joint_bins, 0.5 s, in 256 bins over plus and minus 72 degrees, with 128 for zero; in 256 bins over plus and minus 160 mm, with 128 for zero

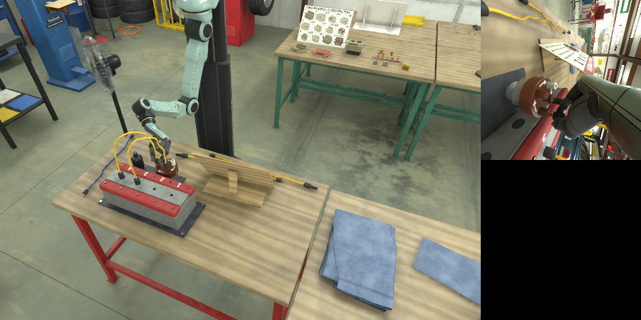R joints 29 17 106 49 -90 -115, 661 -128 166, 76 -13 -64, 13 99 -5, 3, tips 18 41 148, 21 71 150, 8 54 76, -14 52 67. Torso joints 669. Base. Camera 1749 381 1186, -73 -8 -67, -9 100 -2

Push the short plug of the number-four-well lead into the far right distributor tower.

131 129 126 137 128 131 0 128 128 128 128 128 128 128 128 128 128 128 128 128 128 128 128
